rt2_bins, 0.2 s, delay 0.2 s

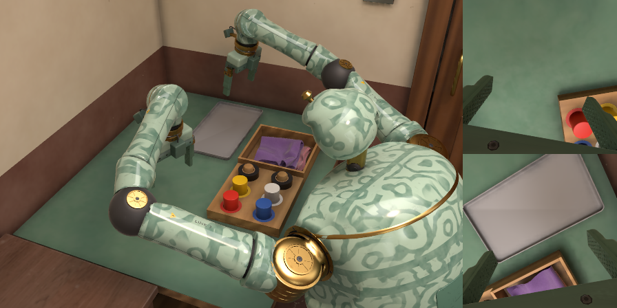R 755 -213 184, 20 4 -98, 11 -99 -1, 110. L 588 192 164, 10 0 -100, 0 -100 0, 110. Base. Camera -252 764 955, 59 -55 -59, -69 -72 -3

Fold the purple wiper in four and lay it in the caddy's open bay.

0 128 128 128 128 128 128 0 128 128 128 128 128 128 0 128 128 128
